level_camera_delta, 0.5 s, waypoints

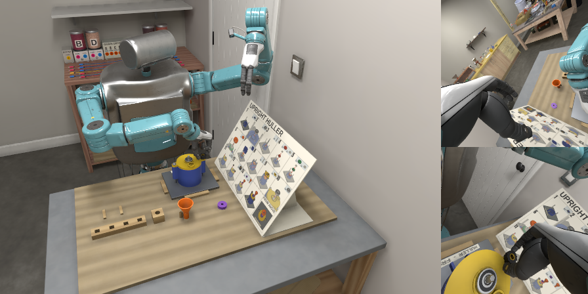R -62 744 1063, 0 100 0, 74 0 67, 16, tips 15 26 124, 15 68 125, 6 45 62. L 94 432 1020, 0 100 0, 14 0 99, 68, tips 15 -5 124, 23 -88 126, 7 -88 125. Base. Camera 881, 1 55 83, 100 -1 0

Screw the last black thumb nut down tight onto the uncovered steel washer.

R500500500500500500509t500493500i500507500m500498511 L500500500500500500501t500500500i500500500m500501500 B500500500
